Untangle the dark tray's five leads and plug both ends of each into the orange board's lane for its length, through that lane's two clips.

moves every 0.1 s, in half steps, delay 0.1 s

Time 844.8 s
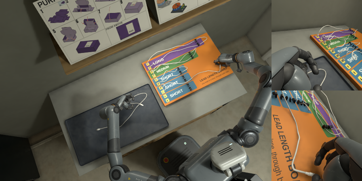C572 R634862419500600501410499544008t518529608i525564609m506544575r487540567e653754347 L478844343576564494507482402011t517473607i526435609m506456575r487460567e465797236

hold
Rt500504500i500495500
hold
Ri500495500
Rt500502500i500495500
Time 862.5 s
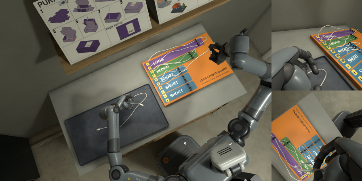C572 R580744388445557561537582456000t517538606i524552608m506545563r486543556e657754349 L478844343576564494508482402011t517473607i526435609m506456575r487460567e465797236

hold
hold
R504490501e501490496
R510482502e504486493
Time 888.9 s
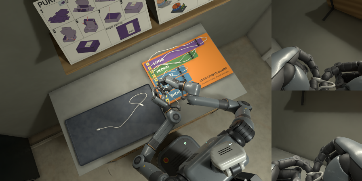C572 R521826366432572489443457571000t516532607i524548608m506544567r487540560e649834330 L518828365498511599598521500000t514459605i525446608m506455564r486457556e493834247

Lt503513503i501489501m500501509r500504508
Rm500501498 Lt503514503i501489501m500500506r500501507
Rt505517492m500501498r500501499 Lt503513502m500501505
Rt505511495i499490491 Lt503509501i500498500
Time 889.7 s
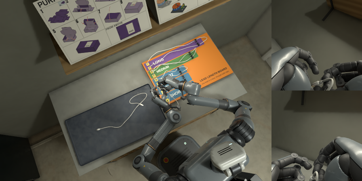C572 R521826366432572489443457571000t513542604i523541605m506545563r486542556e649834330 L518827365498511599598522500013t516475608i526435609m506456575r487460566e493834247

Rt507510496i500493493m500500501r500500501 Lt504501500
R500500500i499492493 L500500500500500500500t503501500
Ri499490492 Lt503501500
Rt506509496m500500499r500500499
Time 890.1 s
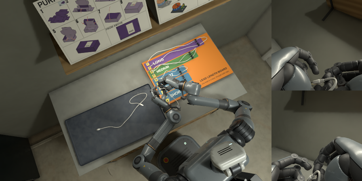C572 R521826366432572489443458571000t513543604i524542605m506545564r486542557e649834330 L518828365498511599598522500012t519474607i526435609m506456575r487460567e493834247

Rm500500499 Lt501500500
hold
Lt501499500
Lt500499500
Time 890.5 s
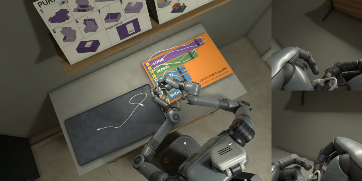C572 R521826366432572489443457571000t513543604i524541605m506545563r486542556e649834330 L518828365498511599598522500012t519474607i526435609m506456575r487460567e493834247

hold
hold
R506496501
R514486503
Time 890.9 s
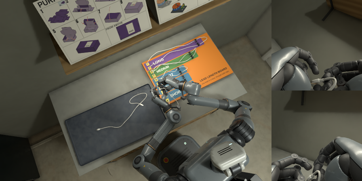C572 R521826366432572489443457571000t513543604i524542605m506545563r486542556e649834330 L518828365498511599598522500011t518473607i526435609m506456575r487460567e493834247

R516482502
R516482502 Lt499499501
R510488500
hold
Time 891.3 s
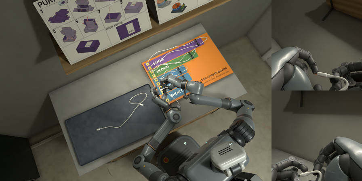C572 R524823366431572489444457571000t513543604i523541605m506545563r486542556e652832330 L518827365498511599598522500011t518473607i526435609m506456575r487460567e493834247

hold
hold
hold
hold
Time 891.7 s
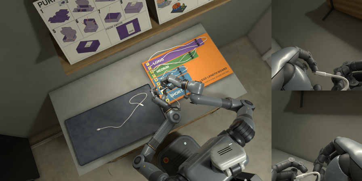C572 R525822366431572489444457571000t513543604i523541605m506545563r486542556e652831331 L518828365498511599598522500010t518472608i526435609m506456575r487460567e493834247

hold
hold
hold
hold
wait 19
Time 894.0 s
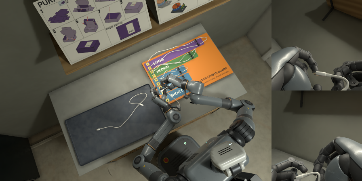C572 R525822366431572489444457571000t513543604i523541605m506545563r486542556e652831331 L518828365498511599598522500010t518472608i526435609m506456575r487460567e493834247

hold
hold
hold
hold
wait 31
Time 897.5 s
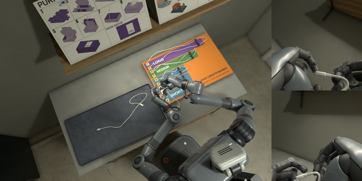C572 R525822366431572489444457571000t513543604i523541605m506545563r486542556e652831331 L518828365498511599598522500010t518472608i526435609m506456575r487460567e493834247

hold
hold
hold
hold
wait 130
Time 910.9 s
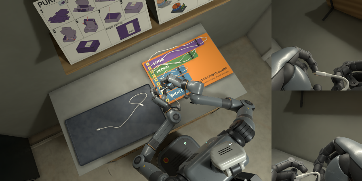C572 R525822366431572489444457571000t513543604i523541605m506545563r486542556e652831331 L518828365498511599598522500010t518472608i526435609m506456575r487460567e493834247

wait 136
R496512493 L496510493496504499500e501508480
R491524488 L489522485492508498500e501518461
R488528483 L486526482492508498500e503520453
R488528483 L486526482492510498500e507520454
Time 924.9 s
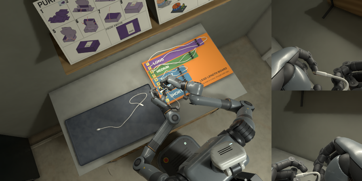C572 R524825365432572489444457571000t513543604i523541605m506545563r486542556e651833329 L517830363501514599598521496010t517472608i526435609m506456575r487460567e493836243

R489528485 L486526482492510498500e507518454
R490528483 L488528483492508498500e508516457
R488528483 L487528485492508500500e510514459
R488528483 L485528484492510500500e512514460
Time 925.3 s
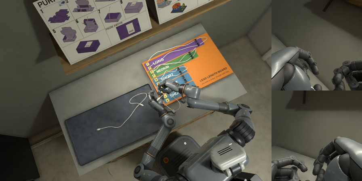C572 R521831361432572489443457571000t513543604i523541605m506545563r486542556e649837325 L514836359508520598597519488010t517472608i526435609m506456575r487460567e495839233

R487528485 L485526484490510498500e512514460
R489528485t505499501i500503501m500501498r500501499 L488526483490508498500e513512462
R489528485t504496502i501506503r500501498 L488528483492508498500e515510462
R490530483t504494502i501508503m500500499r500501500 L487528485492510498500e515510464
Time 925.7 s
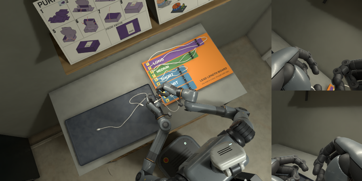C572 R519837358432572489443457571000t513543604i524542605m506545563r486543556e647840321 L512843356515527595597517480010t517472608i526435609m506456575r487460567e497842224

R488530483t503495502m500499505r500499504 L487526485492510498500e516508467
R488528483t502497501m500498507r500498506 L485526484492508498500e516508469
R489526485 L487526485492508498500e517508471
R491524488t501506497i499494496r500499503 L489524487492508498500e516506475
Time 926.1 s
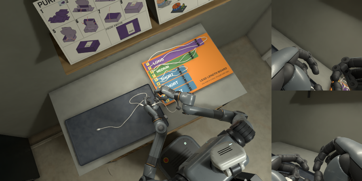C572 R516844354432572489443457571000t516537607i524550608m506544566r487542558e645843316 L509849352522532592595514472010t517472608i526435609m506456575r487460567e501844216

R494516492t502512494i499489492m500501500r500500501 L492514492e510504486
Rt503515492i499487490m500501498r500501498 Le503502495
R500500500t502509496i499492495m500500497
Rt502503499i500497498m500500497r500501497
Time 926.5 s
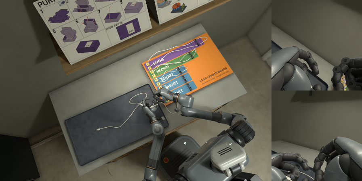C572 R514847352432572489443457570000t515540605i524547606m506545568r487542561e644845313 L507852350525535590594513469010t517472608i526435609m506456575r487460567e503845213

Rt502497501i500502501m500500497r500501498
Rt501496501i500503501r500501498
R506488501m500500501r500499500 L497504497
R515468508m500500503r500499502 L491510494e511504490
